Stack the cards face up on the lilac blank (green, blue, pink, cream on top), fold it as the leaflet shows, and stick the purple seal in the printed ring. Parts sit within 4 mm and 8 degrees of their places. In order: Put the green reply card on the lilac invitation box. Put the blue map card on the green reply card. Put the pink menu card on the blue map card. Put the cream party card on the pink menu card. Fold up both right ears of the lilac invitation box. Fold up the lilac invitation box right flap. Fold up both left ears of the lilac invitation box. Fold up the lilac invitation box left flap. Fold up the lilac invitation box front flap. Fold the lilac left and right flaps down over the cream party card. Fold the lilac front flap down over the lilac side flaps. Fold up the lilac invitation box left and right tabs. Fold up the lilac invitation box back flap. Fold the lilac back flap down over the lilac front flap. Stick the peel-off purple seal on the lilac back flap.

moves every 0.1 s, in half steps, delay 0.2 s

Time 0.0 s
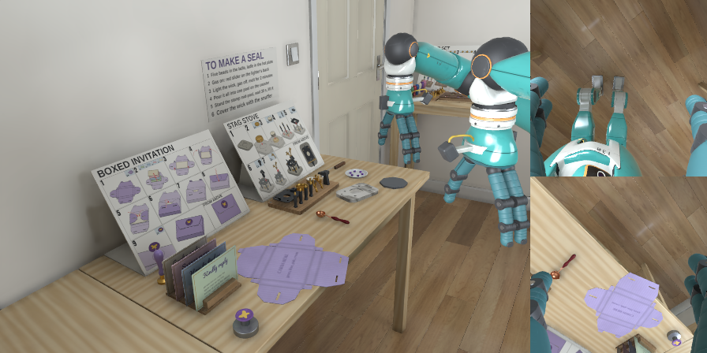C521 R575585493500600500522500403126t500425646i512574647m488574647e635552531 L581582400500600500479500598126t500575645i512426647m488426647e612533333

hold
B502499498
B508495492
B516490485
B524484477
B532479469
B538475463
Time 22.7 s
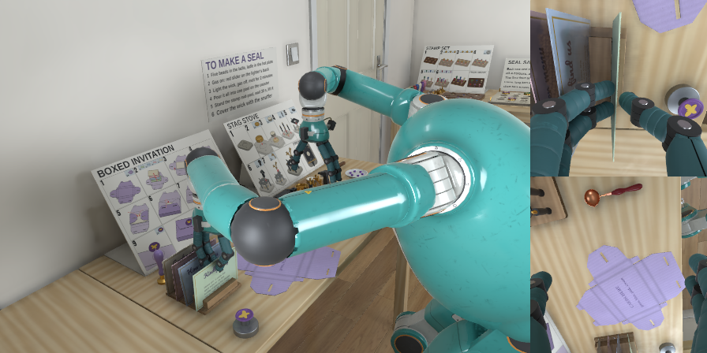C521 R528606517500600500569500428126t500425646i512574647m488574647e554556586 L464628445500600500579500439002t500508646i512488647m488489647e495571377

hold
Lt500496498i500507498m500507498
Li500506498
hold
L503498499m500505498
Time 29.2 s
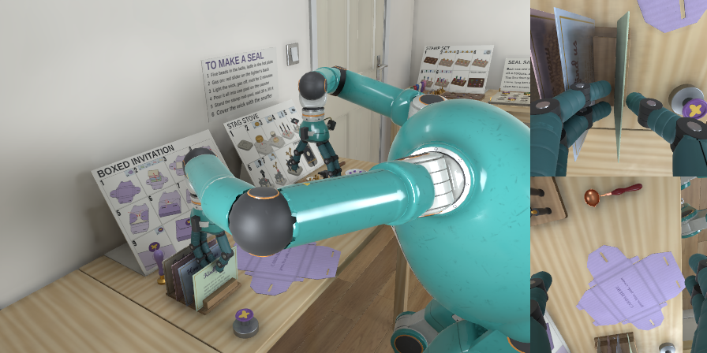C521 R528606517500600500569500428126t500425646i512574647m488574647e554556586 L463629446500600500579500439014t500516645i512485646m488486647e495568378

Lt500495500i500504500m500506500
Lt500495500i500504500m500506500
Lt500495500i500504500
Lt500501500i500504500m500501499
Lt500501499i500504500
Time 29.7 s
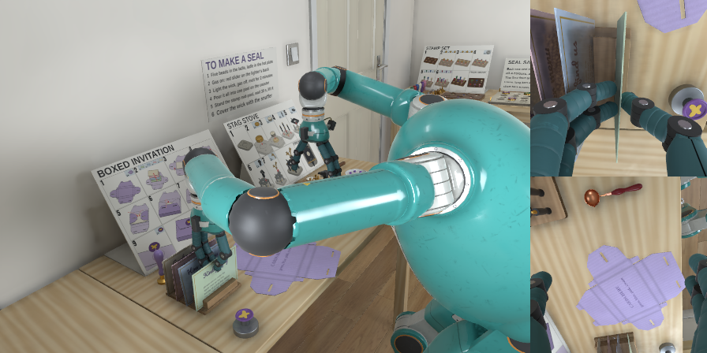C521 R528606517500600500569500428126t500425646i512574647m488574647e554556586 L463629446500600500579500439000t500509646i512491646m488493647e495568378

Lt500497499i500500499m500504499
Lt500492497i500501499m500505498
Lt500490497i500502499m500506498
Lt500492497i500504499
Li500504498m500507497
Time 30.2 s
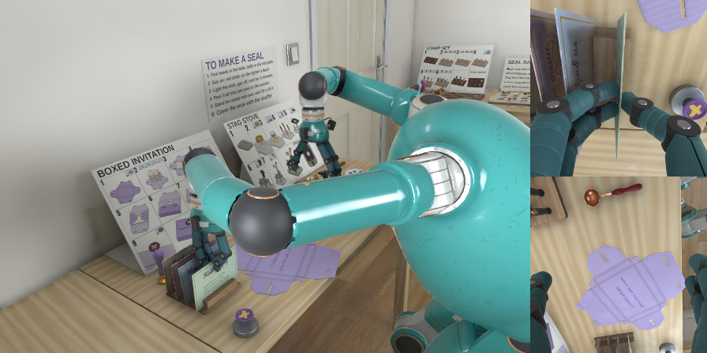C521 R528606517500600500569500428126t500425646i512574647m488574647e554556586 L463629446500600500579500439000t500508645i512492646m488493647e495568378

hold
hold
L500486500
L500472500
L500460500
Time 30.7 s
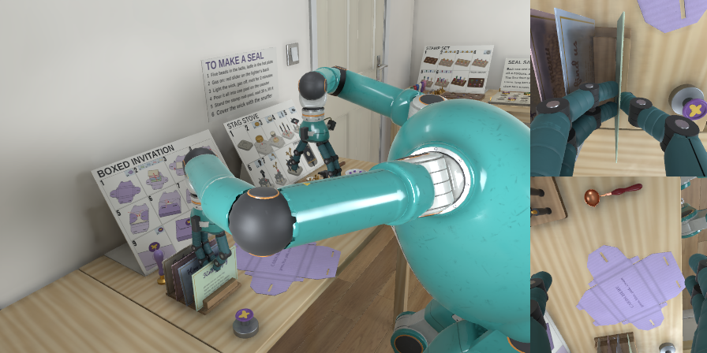C521 R528606517500600500569500428126t500425646i512574647m488574647e554556586 L463629446500600500579500439000t500507646i512492646m488493647e495568378

L502452501499498497500e502476505
L505440507497498496500
L512438515497496494500
L524456531492492485500
L537482546489488478500
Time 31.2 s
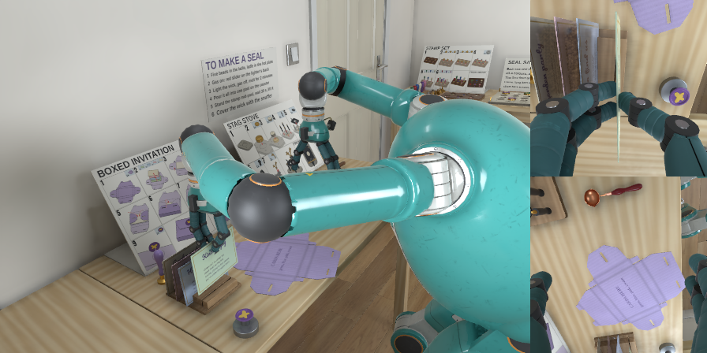C521 R528606517500600500569500428126t500425646i512574647m488574647e554556586 L464615447502600499580498440000t500507646i512492646m488494647e495563379

L546500558484486474500
L550508563484484471500
L551516566485482469500
L553528567485482469500e480510573
L554544565485482469500e483510575
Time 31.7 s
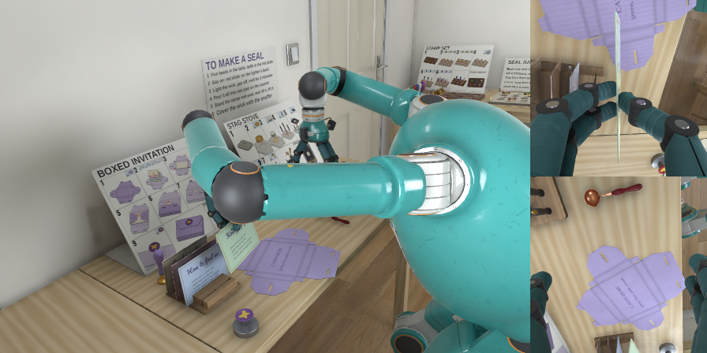C521 R528606517500600500569500428126t500425646i512574647m488574647e554556586 L476612461525596489583473452000t500507646i512492646m488494647e487564395

L552554564485482469500e486526574
L550564563486484470500
L550568560487484473500
L542558549490486477500
L531542535491490482500
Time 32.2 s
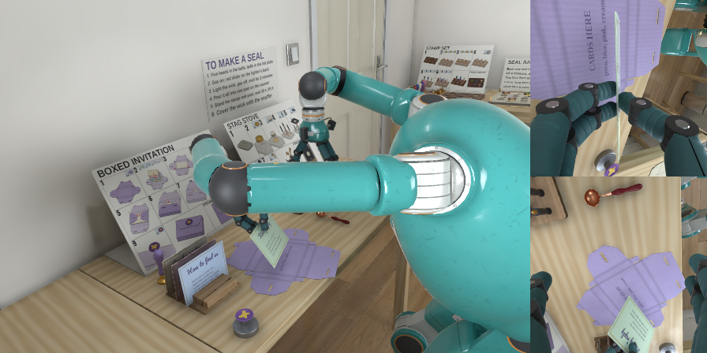C521 R528606517500600500569500428126t500425646i512574647m488574647e554556586 L491626478554582482577443471000t500507646i512492646m488494647e482571416

L517522518
hold
hold
L498500499
hold
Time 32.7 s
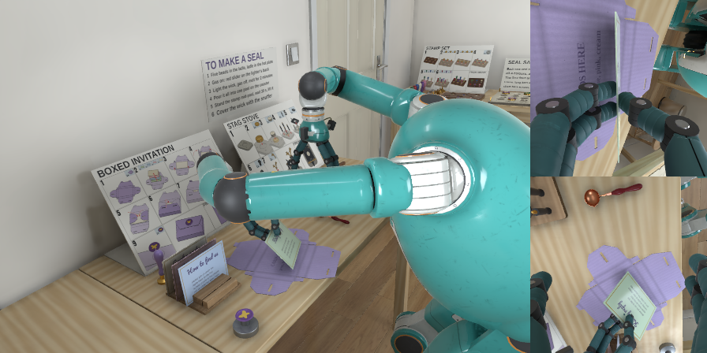C521 R528606517500600500569500428126t500425646i512574647m488574647e554556586 L497633485563575481572434479000t500507646i512492646m488494647e482580425

hold
L506508501502506496500
L512518502502514492500
L509518500501510494500
L503512499
